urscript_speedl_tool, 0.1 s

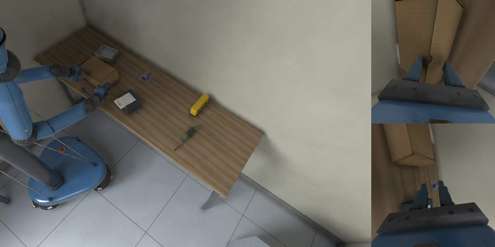R -369 1106 893, 21 35 91, 21 -93 31, 28. L -548 1172 1032, 40 73 55, -43 68 -60, 52. Base. Camera 1251, 9 86 51, 100 -10 0

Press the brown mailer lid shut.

speedl(in_tool([0.000, 0.000, 0.000, 0.00, 0.00, 0.00]), a=5) # right
rq_move(179) # right
speedl(in_tool([-0.003, -0.044, -0.076, 0.00, 0.00, 0.00]), a=5) # left
rq_move(118) # left
set_base([0.000, 0.000, 0.00])
